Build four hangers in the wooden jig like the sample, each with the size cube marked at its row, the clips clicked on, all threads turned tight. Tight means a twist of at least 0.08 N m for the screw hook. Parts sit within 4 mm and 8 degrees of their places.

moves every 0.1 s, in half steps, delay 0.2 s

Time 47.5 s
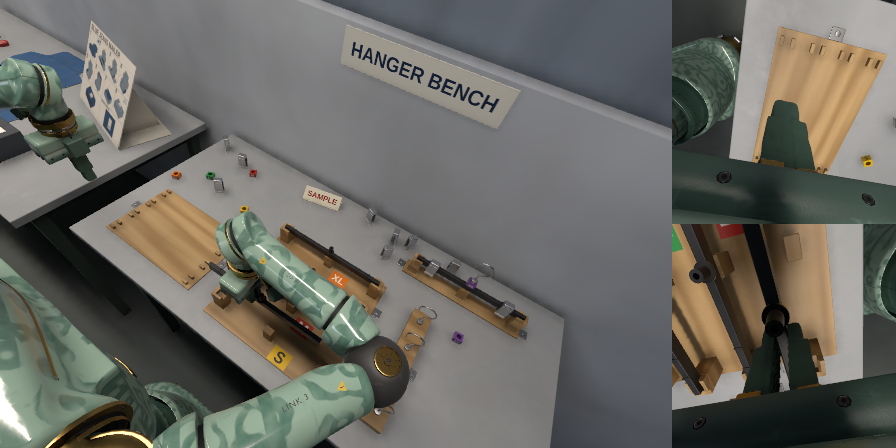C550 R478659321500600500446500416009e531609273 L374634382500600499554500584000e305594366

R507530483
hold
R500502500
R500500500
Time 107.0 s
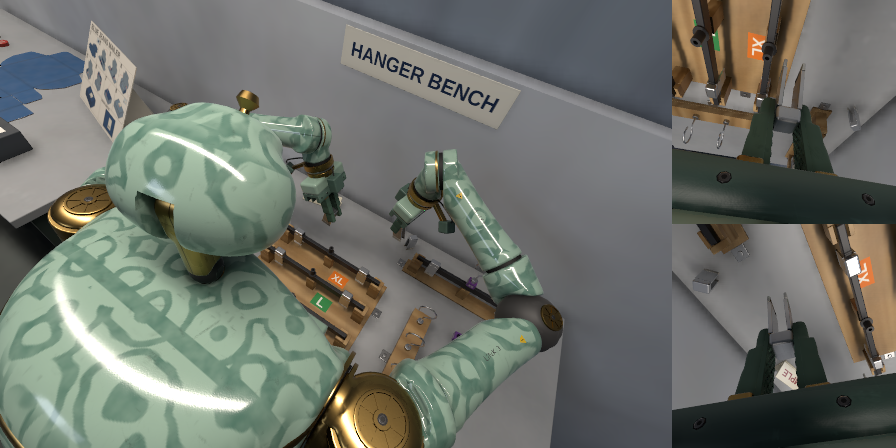C550 R558634361494599513430505429017e594601293 L523642370540588474554500584017e431606401

R508468389484480491500 L539510448494500487500
R507474409485484494500 L520506472
R504482433488488496500
R502490463493492498500
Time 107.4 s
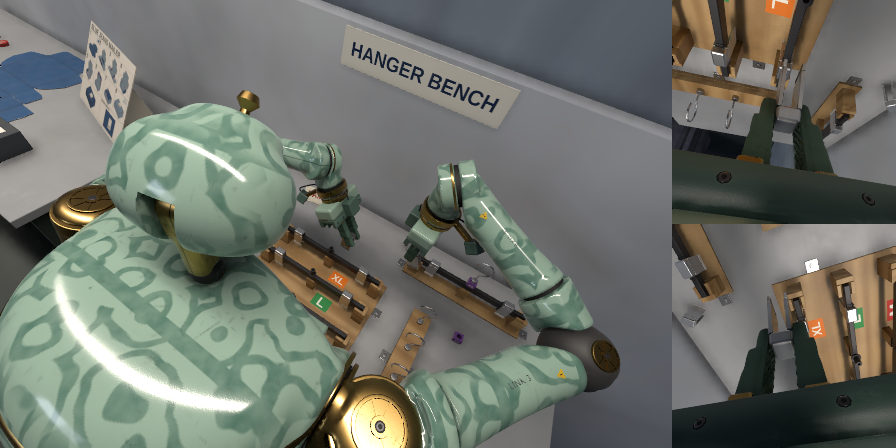C550 R560628338499600503441502419017e599594279 L531645359547583470554500584017e438611399

R500496487
L500498500
hold
hold
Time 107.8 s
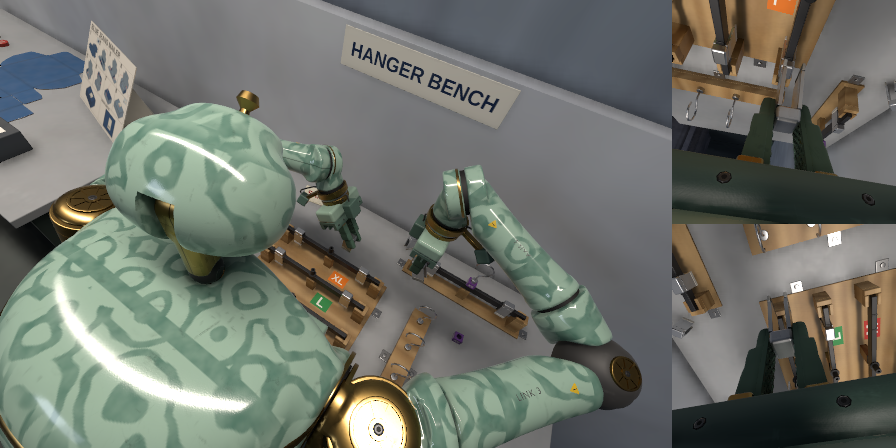C550 R560627334499600500444500417017e599592277 L531645359547583470554500584017e439611399

B496504500
B488510500
B480517500
B473523500
B467529500
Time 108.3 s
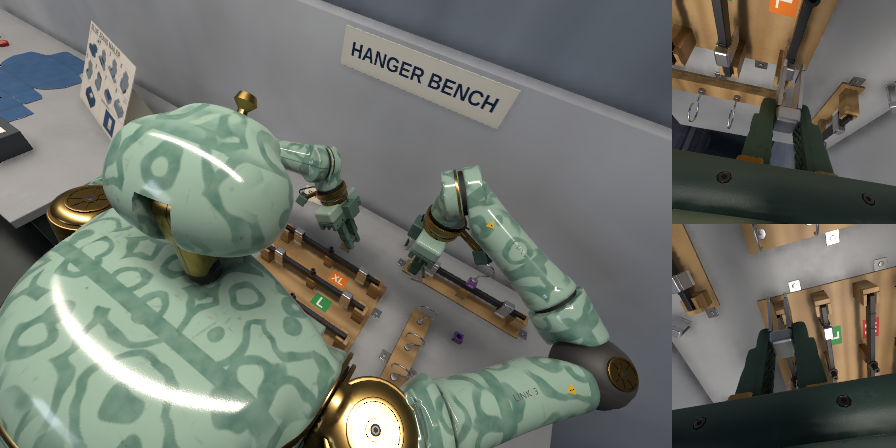C550 R557627333499600500444499417017e593592275 L528645358546583470554500584017e433611398

B463533501
B460535501
B459535500
B460535500
